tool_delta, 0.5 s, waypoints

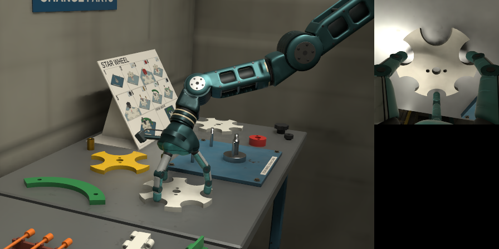R -3 460 1116, 0 100 0, 56 0 83, 133, tips 0 -75 153, 65 38 153, -65 37 153. Base. Camera 485, 1 26 97, 100 -5 0

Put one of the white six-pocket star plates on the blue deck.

R500500514500500500501i500500500m500500500
